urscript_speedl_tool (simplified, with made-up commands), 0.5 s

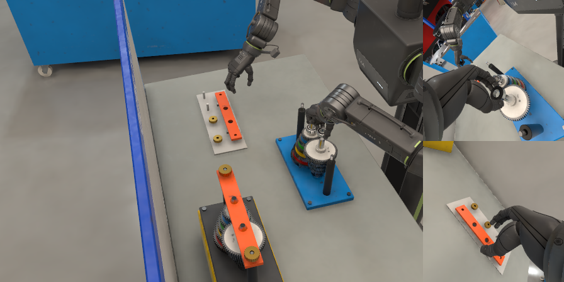R 25 913 1191, 0 100 0, -89 0 -46, 48, tips 13 9 104, 20 69 105, 5 70 105, -9 34 56, -18 33 50. L 233 848 890, 0 100 1, 21 0 -98, 26, tips 12 -19 104, 20 -57 105, 6 -56 105, -9 -35 47, -18 -35 42. Base. Camera 1047, -6 70 72, 100 8 0

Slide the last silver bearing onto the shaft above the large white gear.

right: speedl(in_tool([0.000, 0.000, 0.000, 0.00, 0.00, 0.00]), a=5)
right: rq_move(103)
right: set_thumb([0.000, 0.000, 0.000])
right: set_index([0.000, 0.000, 0.000])
right: set_middle([0.000, 0.000, 0.000])
right: set_ring([0.000, 0.000, 0.000])
right: set_little([0.000, 0.000, 0.000])
left: speedl(in_tool([0.000, 0.000, 0.046, 0.00, 0.00, 0.00]), a=5)
left: rq_move(222)
left: set_thumb([0.000, 0.000, 0.000])
left: set_index([0.000, 0.000, 0.000])
left: set_middle([0.000, 0.000, 0.000])
left: set_ring([0.000, 0.000, 0.000])
left: set_little([0.000, 0.000, 0.000])
set_base([0.000, 0.000, 0.000])
